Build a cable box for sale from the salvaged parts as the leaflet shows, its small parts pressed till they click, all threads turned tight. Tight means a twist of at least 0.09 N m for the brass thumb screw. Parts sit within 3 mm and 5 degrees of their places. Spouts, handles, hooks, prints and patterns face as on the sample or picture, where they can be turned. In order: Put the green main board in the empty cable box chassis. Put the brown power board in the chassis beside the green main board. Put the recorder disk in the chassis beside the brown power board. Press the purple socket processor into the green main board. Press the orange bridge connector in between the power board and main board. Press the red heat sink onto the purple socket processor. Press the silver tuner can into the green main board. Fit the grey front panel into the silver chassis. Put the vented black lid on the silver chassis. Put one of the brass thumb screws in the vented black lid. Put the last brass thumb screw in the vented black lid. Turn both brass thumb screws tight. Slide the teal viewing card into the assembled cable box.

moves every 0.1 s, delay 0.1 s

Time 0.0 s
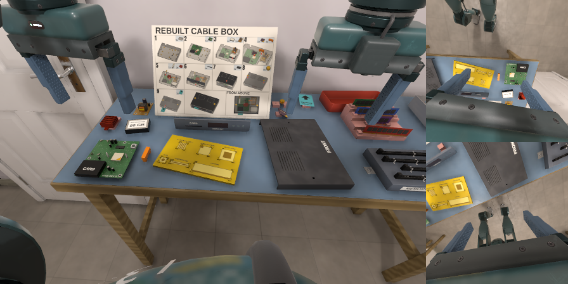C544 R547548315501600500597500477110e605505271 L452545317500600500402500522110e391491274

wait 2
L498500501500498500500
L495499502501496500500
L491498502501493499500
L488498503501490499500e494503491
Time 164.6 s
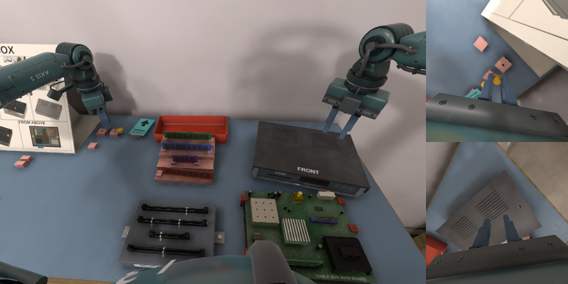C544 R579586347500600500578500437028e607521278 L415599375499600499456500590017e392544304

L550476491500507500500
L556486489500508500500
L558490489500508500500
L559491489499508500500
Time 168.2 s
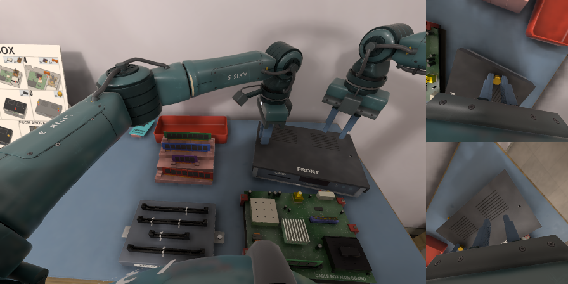C544 R579586347500600500578500437028e607521278 L535596351499600500500500600017e465543322

hold
L500502501500500500509
hold
hold
L500500500
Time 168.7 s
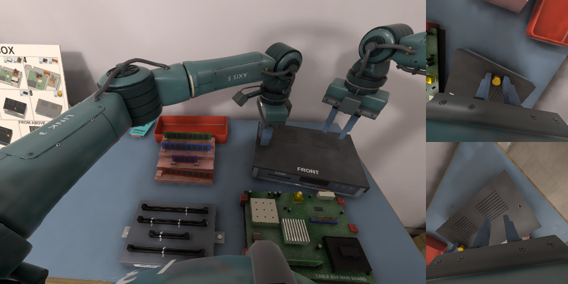C544 R579586346500600500578500437028e607521278 L535597351499600499500501600026e466544322

L499492500
L497479500500501500500
L486470501500502500500
L470469502500504500503
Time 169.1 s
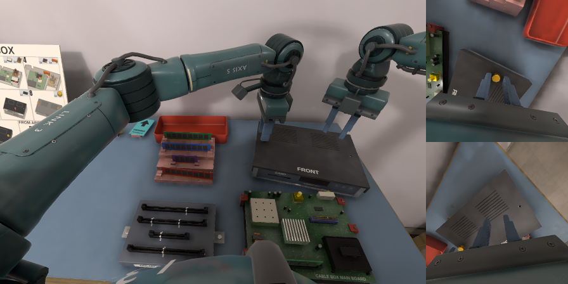C544 R579586347500600500578500437028e607521278 L532589351499600500502500600026e463540323

L457474504500506500500
L451483505500507500500
L454486505500507500500
L462485505500507500500
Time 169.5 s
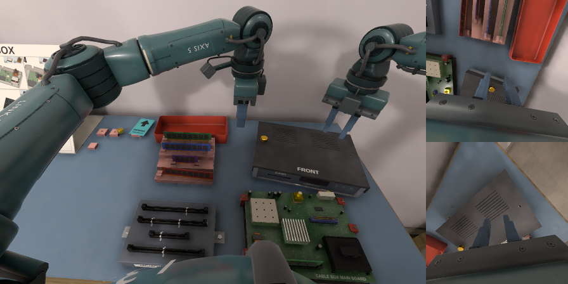C544 R579586347500600500578500437028e607521278 L513580353500600500512500599029e444536325

L474490505500505500500
L486500503500503500500
L494506501
hold
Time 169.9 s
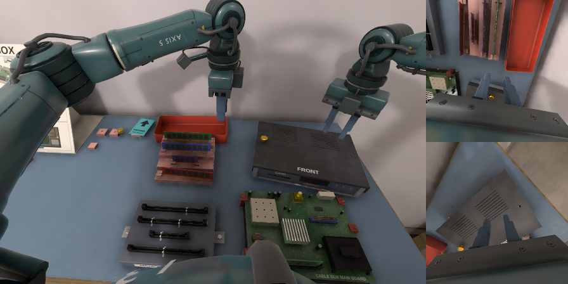C544 R579586347500600500578500437028e607521278 L505579355500600500517500599029e436536324

hold
hold
B500501502
B500505505
B501509510
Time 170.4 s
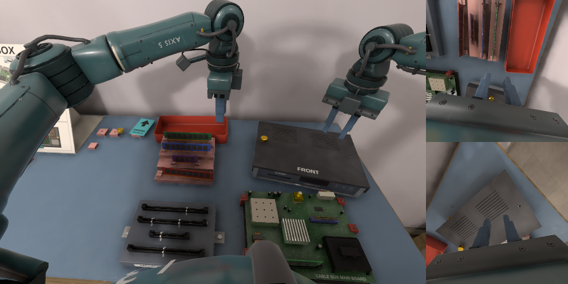C544 R579586347500600500578500437028e606521278 L505579355500600500517500599029e436536325

B501514516
B501518522
B501522527
B501526531
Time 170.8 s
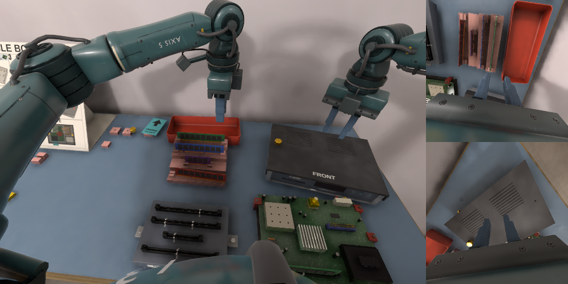C544 R579586347500600500578500437028e605521279 L505579355500600500517500599029e434536324

B501529535
B502531538
B502534541
B501535542
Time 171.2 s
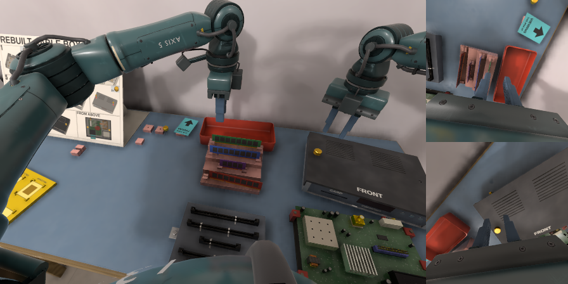C544 R579586347500600500578500437028e604521280 L505579355500600500517500599029e433536324

B501536543
B501537544
B501536544
B501536544
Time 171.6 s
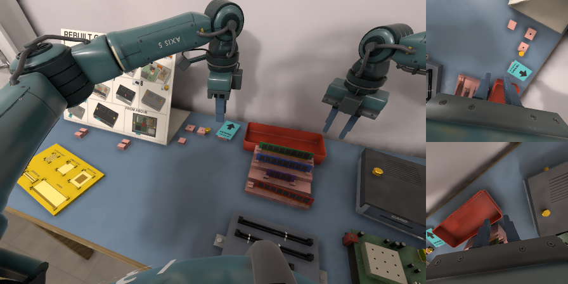C544 R579586347500600500578500437028e604521280 L505579355500600500517500599029e433536324

B502534541
B502532539
B501530536
B501527532
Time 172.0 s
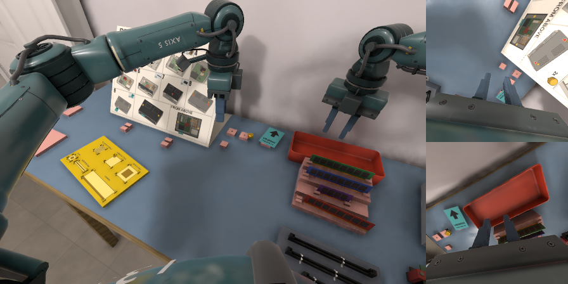C544 R579586346500600500578500437028e604521279 L505579355500600500517500599029e434536324

B501523528
B501519524
B501515518
B501511513
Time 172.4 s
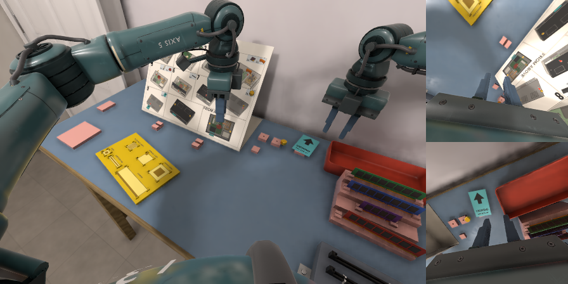C544 R580586346500600500578500437028e606521278 L505579355500600500517500599029e435536324

B501506507
hold
hold
hold
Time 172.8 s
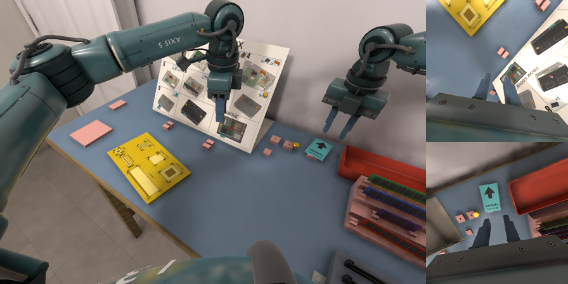C544 R579586346500600500578500437028e607521278 L505579355500600500517500599029e437536324

hold
hold
R492503505500495500500 L499497500
R484507510500490500500 L499494500
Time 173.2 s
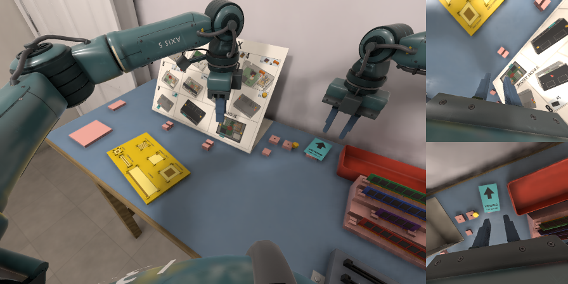C544 R579586347500600500578500438028e606522279 L505579355500600500517500599029e436536325

R474515516500484500500 L499498500
R468522520500480500500 L499504500
R471525519500482500500 L500505500
R479524514501487500500 L500502500
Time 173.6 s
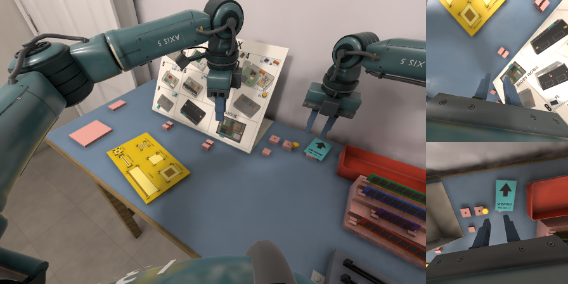C544 R567593354500600499591500459028e595528288 L504579355500600500517500599029e436536324

R489519507501493500500
R497514502
R500509500
R500503500
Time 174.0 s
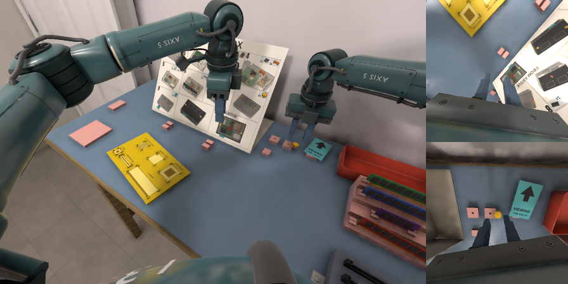C544 R563601357500600500595500468028e592532290 L504579354500600500517500599029e436536324

hold
hold
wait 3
R502507500500499500500
R504514501
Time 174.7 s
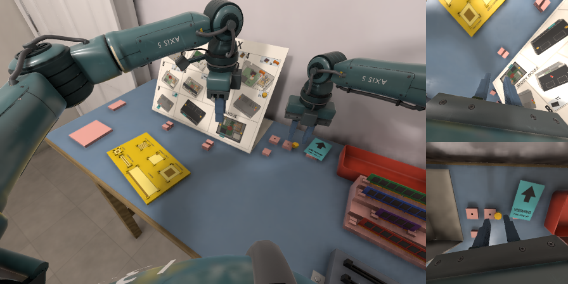C544 R563602357500600500595500468028e593532290 L504579355500600500517500599029e436536325

R503515501
R500511500
R499506500
R500502500
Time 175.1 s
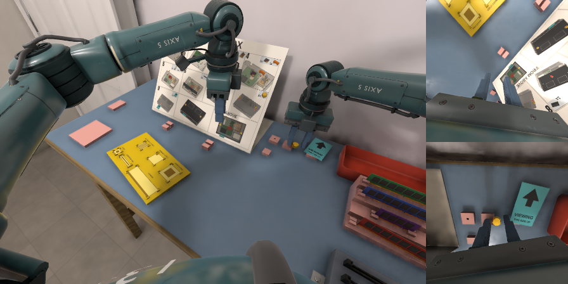C544 R564607357500600500595500469028e592535290 L504579354500600500517500599029e436536324

hold
R500500500500500499486
hold
hold
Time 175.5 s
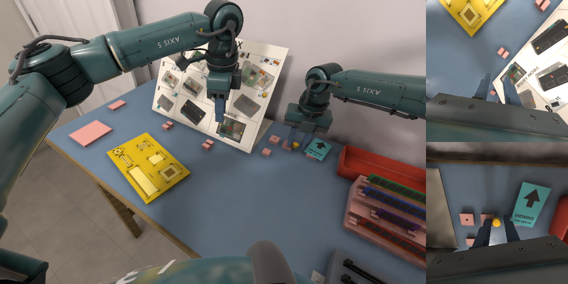C544 R564608357501600500595499469019e592535290 L504579355500600500517500599029e436536324

hold
R500500500500500501497
hold
hold
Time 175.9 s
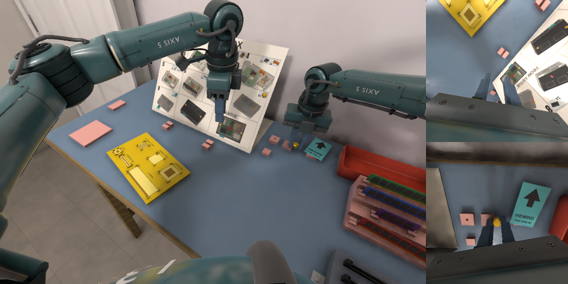C544 R564608357501600500595499469016e592535290 L504579354500600500517500599029e436536324

R500487500
R500474499500499500500
R497464494500494500500 L500500500
R495460490499489500500e505476493
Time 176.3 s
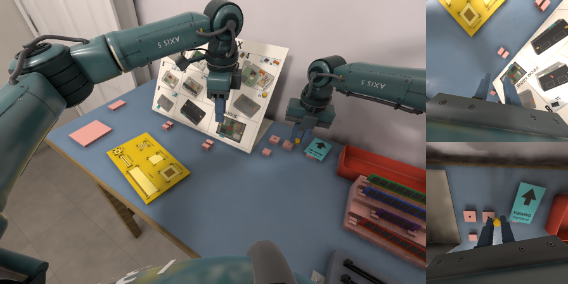C544 R564600357500600500596500470016e594530289 L504579355500600500517500599029e436536324

R496462490500488500500e505477493
R498471491500490500500
R500485494500494500500
R501497497499497500500
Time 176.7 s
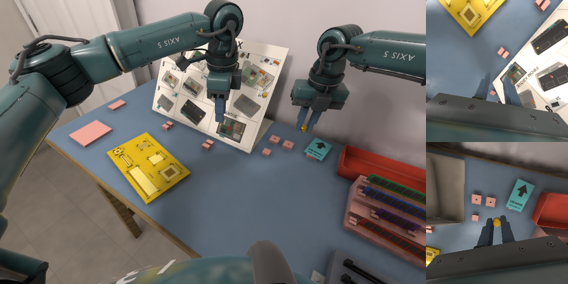C544 R563585353500600500599500486016e596523286 L505579355500600500517500599029e436536325

hold
hold
hold
hold
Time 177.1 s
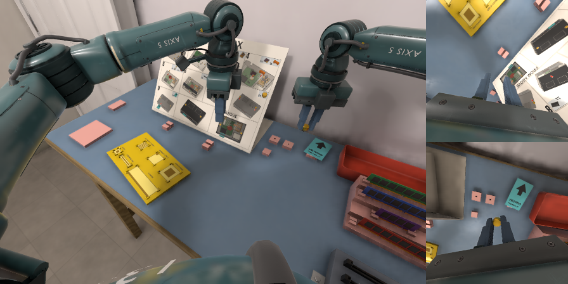C544 R563586352500600499599500487016e596523286 L505579355500600500517500599029e436536325

B500498497
B500494492
B500489486
B500485480
B500482474
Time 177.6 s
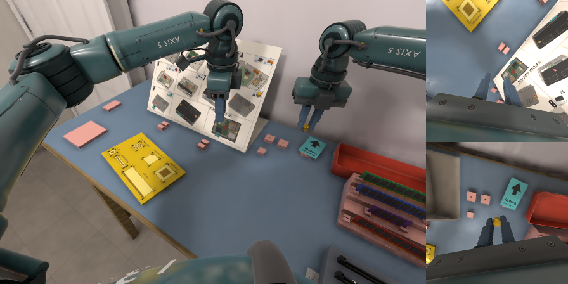C544 R563586352501600499599499487016e598523285 L505579355500600500517500599029e438536325

B499478470
B499475466
B499472461
B499470457
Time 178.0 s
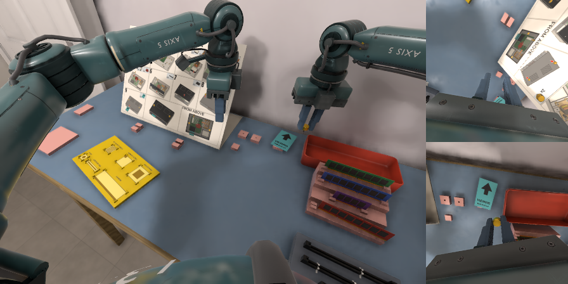C544 R563586352500600499599500487016e599523284 L505579355500600500517500599029e440536325

B499467454
B499465452
B499464450
B498463449
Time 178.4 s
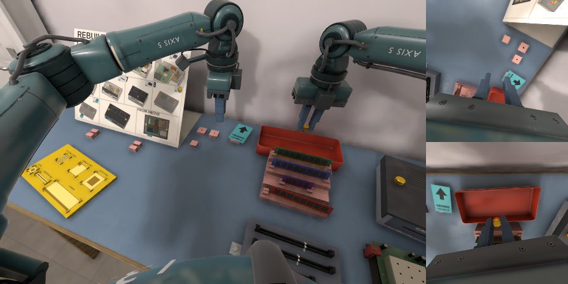C544 R563586352500600499599500487016e599523284 L505579355500600500517500599029e440536325

B498463449
B498463449
B499464449
B499465451
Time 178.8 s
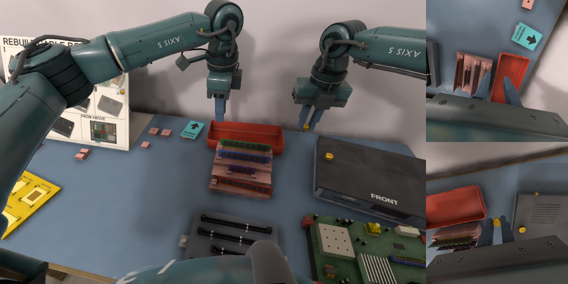C544 R563586352500600499599500487016e599523284 L505579355500600500517500599029e440536325

B499466453
B499468455
B499470458
B499473463
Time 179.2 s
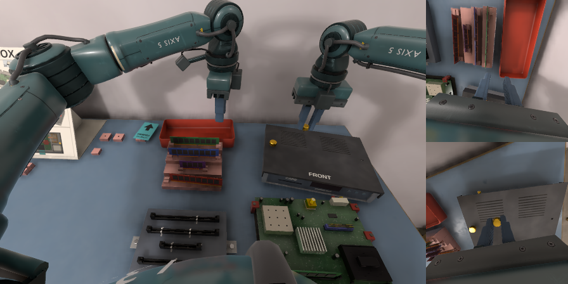C544 R563586352500600499599500487016e598523284 L504579355500600500517500599029e439536325

B499477467
B499480472
B500483477
B500487482
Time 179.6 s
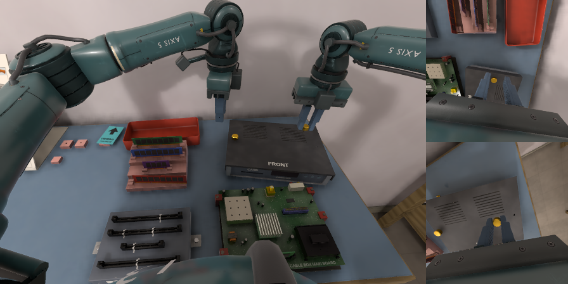C544 R563586352500600499599500487016e597523285 L504579355500600500517500599029e438536325

B500492488
B500496494
hold
hold
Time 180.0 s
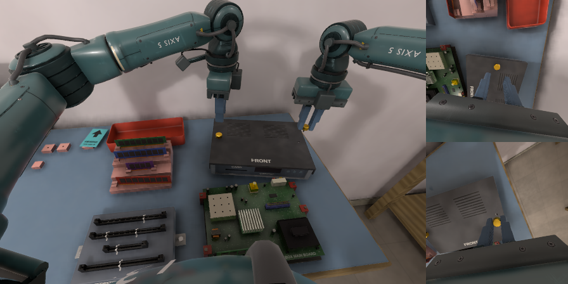C544 R563586352500600499599500487016e596523286 L504579355500600500517500599029e436536325

R498505498500491500500
R496510496501483500500
R497513497501487500500
R499512499500494500500
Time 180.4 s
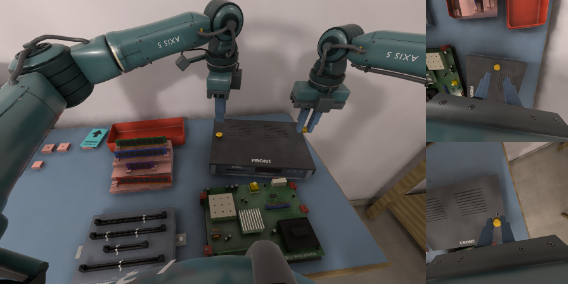C544 R562589351500600500600500503016e597525286 L504579355500600500517500599029e436536325

R500508500
hold
hold
hold
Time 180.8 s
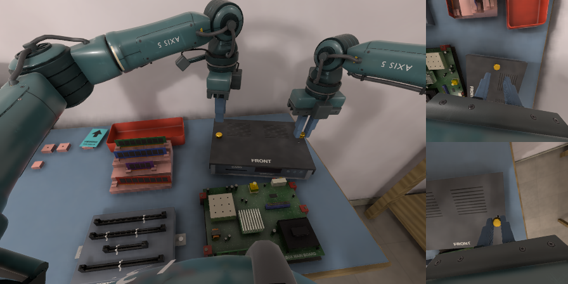C544 R562591351500600500600500506016e597526286 L504579355500600500517500599029e436536325

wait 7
R502502499501500500500
R503504499
R502507499501500500500
R501508499
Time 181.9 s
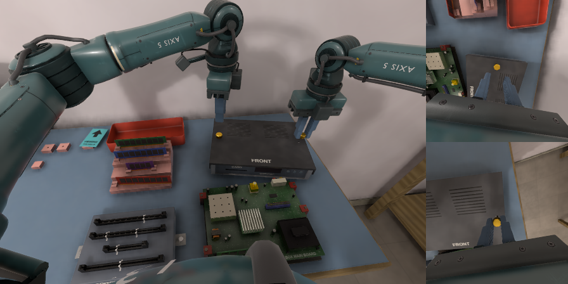C544 R562593351500600501600500506016e598527286 L505579355500600500517500599029e436536325

R500508500
R500508500
hold
hold
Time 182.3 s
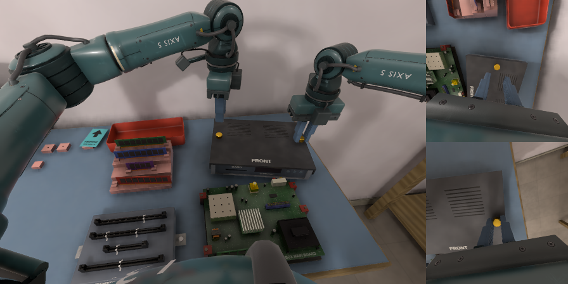C544 R562596351500600501600500506016e598528286 L505579355500600500517500599029e436536324

hold
L499506499500492500500
L498513498500484500500
L498521499500486500500
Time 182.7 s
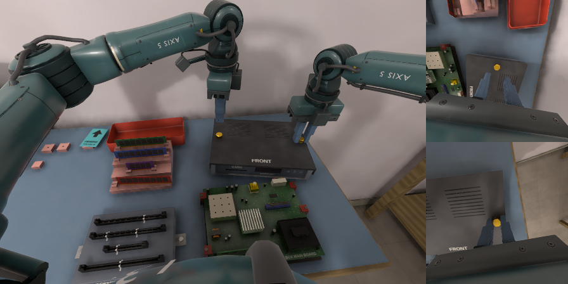C544 R562596351500600501600500506016e598528286 L504581354500600500509500600029e435538324

L499525500500493500500
L500522500
L500515500
L500508500
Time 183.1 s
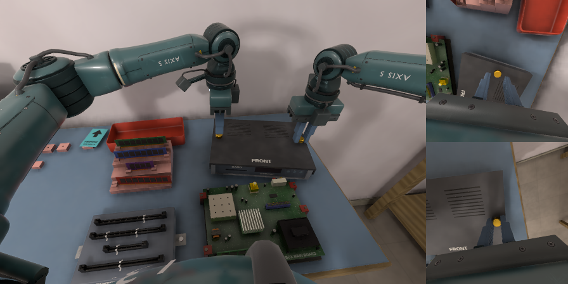C544 R562596351500600501600500506016e598528286 L504590354500600500499500600029e434542324

hold
hold
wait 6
L501500501
hold
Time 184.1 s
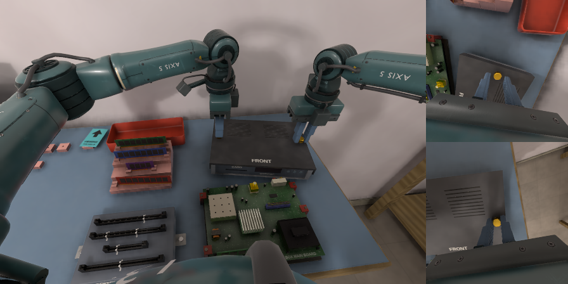C544 R562596351500600501600500506016e598528286 L504591354500600500499500600029e434543324

L501500500
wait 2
L500506501500499500500
L500511501
L500512501499499500500
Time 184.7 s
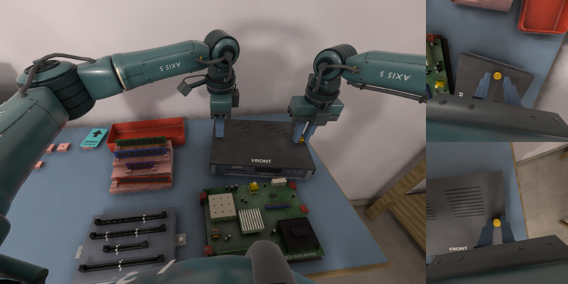C544 R562596351500600501600500506016e598528286 L504593354500600500498500600029e435544324

L500509500
L500505500
L500501500
hold
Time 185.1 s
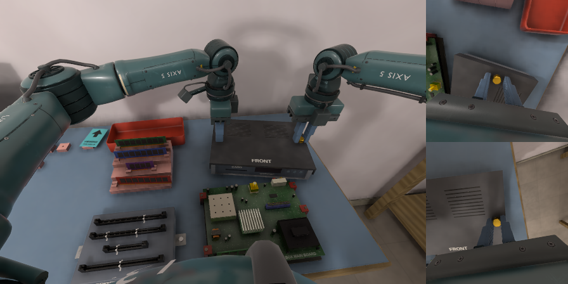C544 R562596351500600501600500506016e598528286 L504596354500600500498500600029e435545324

L500500500500500500486
hold
hold
hold
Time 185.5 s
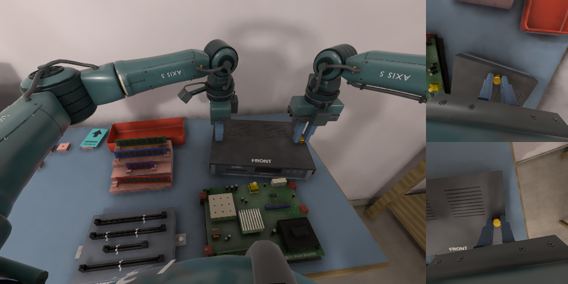C544 R562596351500600501600500506016e598528286 L504596354500600499498501600017e435545324

L501500501500500500497
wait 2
R501501500499524500500 L501500501501524500500
R501502499499547500500 L501501501501549500500
R501502499500555500500e498493500 L501501500501558499500
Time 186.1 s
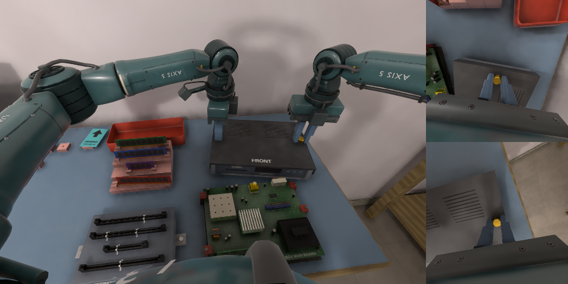C544 R562596351501600501596500471016e598528286 L504596354500600500533501594016e435545324

R501502499499556501500 L501501500501558499500
R500502499499556501500 L501501500501557500500
R500502499499556501500 L501501500501558500500
R500502499499555501500 L500501500501558499500
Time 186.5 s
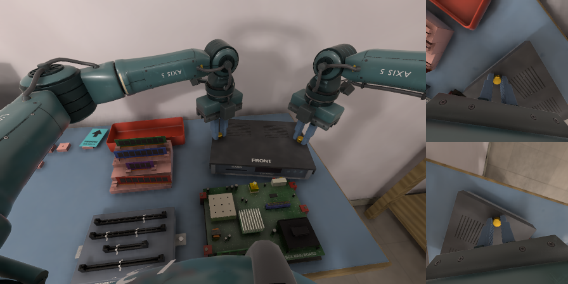C544 R562596351501600501542501409016e597525286 L504596354500600500594500535016e435544324

R500502499499555501500e497492500 L500501500501557499500
R500502499500556500500 L500501500501557500500
R500502500499556500500 L500501500501557500500
R500502500499555501500 L500501500500557500500
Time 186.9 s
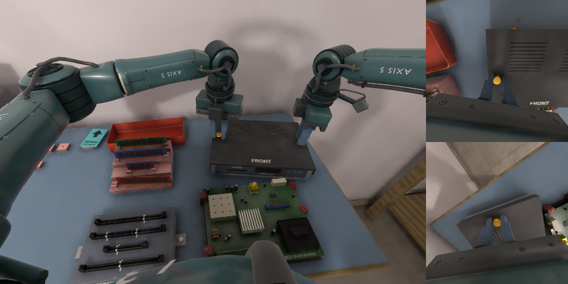C544 R562596351501600501459501409016e596522286 L504597355500600500587500450016e434544324

R500502500500555501500 L500501500500558500500
R499502500500555500500 L500501500500558499500
R499502500499556500500e494493501 L500501500500557499500
R499502500500556501500 L500501500501557500500
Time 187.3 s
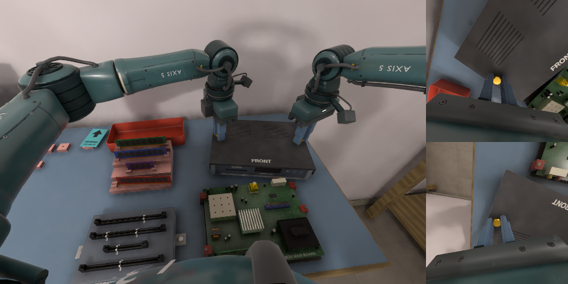C544 R562596351501600501405501470016e594519286 L504597354500600500518500402016e434544324

R500502500500555501500 L500501500501558500500
R500502501499555501500 L500501501500558500500
R500502501499556501500e497499501 L500501501500557500500
R500502501500556501500 L500501501501557499500e498495500
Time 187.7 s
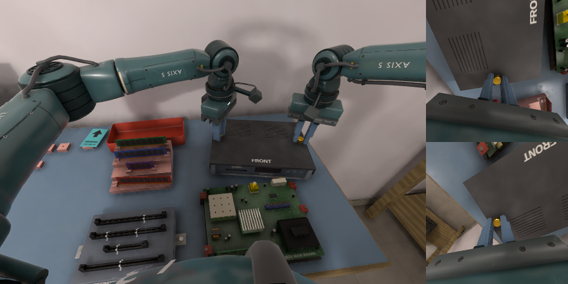C544 R562596351501600501414500551016e593517287 L504596355500600500436500423016e435543325

R500502501500556501500e501501500 L500501501501558499500
R500502501500555500500 L500501501501558500500
R500502501500556501500e502503500 L500501501501557500500
R501502501500556501500 L500501501501557500500
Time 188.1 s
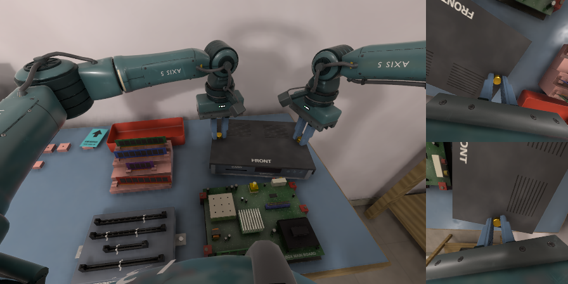C544 R562596351501600502481499598016e593517286 L504597354500600500400500501016e434542325

R501502501499555501500 L500501501501557500500
R501502500499555501500 L500501501501558499500
R501502500500552500500 L500501501500554500500
R501502500500532500500 L500501501500533500500
